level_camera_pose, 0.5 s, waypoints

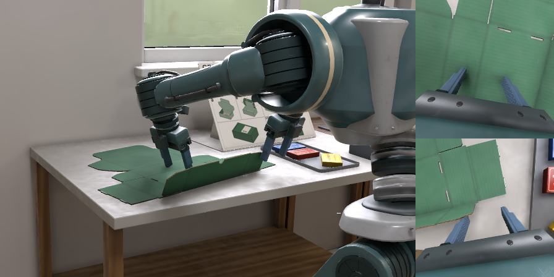R 198 411 1546, -24 94 23, 71 0 71, 70. L -67 447 1521, 24 94 24, 70 0 -72, 79. Base. Camera 465, 1 23 97, 100 -3 0
R550603636476594523571500571070 L483612630524594524570500428079 B500500500

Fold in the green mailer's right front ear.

R532599639476594523571500570070 L484615630524594524569501428080 B499499500
